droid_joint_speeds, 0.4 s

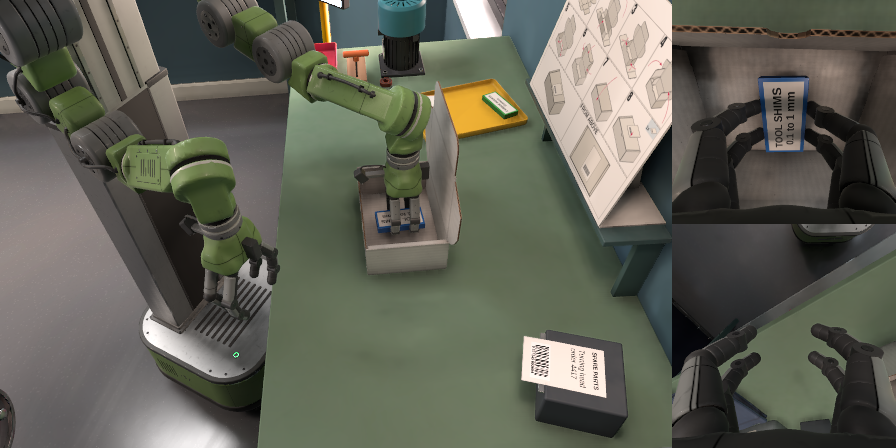R joints 13 -27 86 56 58 -144 -46, 468 -281 941, 7 0 -100, -1 100 0, 60, tips 18 -38 147, 18 38 146, -18 38 147, -18 -38 147. L joints -16 16 53 25 39 -117 -4, 586 57 853, -1 0 -100, -53 85 1, 45, tips 19 30 146, 18 -31 146, -18 -29 146, -18 31 146. Torso joints 717. Base. Camera 897 -643 1633, -39 58 -72, 87 49 -8

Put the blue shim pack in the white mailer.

[0.00, 0.00, 0.00, 0.00, 0.00, 0.00, 0.00, 0.53, 0.000, 0.000, 0.000, 0.000, 0.000, 0.000, 0.000, 0.000, 0.000, 0.000, 0.000, 0.000, 0.00, 0.03, -0.09, 0.00, -0.05, 0.10, -0.06, 0.76, 0.000, 0.000, 0.000, 0.000, 0.000, 0.000, 0.000, 0.000, 0.000, 0.000, 0.000, 0.000, 0.000, 0.000, 0.000, 0.000]
